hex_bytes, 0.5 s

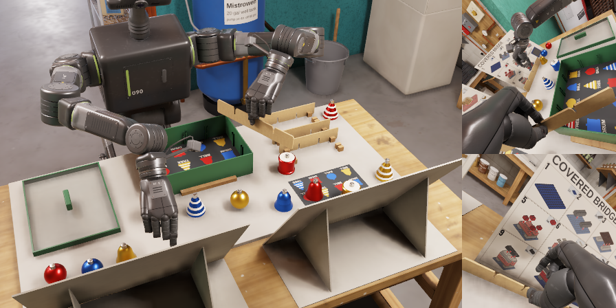R -144 885 805, 4 99 -15, 26 -16 -95, 17, tips 15 24 124, 15 69 125, 6 44 74, -10 40 66, -21 39 60. L 52 820 1156, -10 99 -9, 54 13 83, 0, tips 15 -39 124, 17 -52 126, 7 -44 64, -10 -42 56, -22 -41 51. Base. Camera 1852, -1 63 78, 100 1 0

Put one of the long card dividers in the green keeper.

7F97F2859800800800D248008008008008008008008008008008008008008008009CD6457DD7B97BA3ADFFF8008008008008008008008008007F57E27EF7FC7F4804800800800
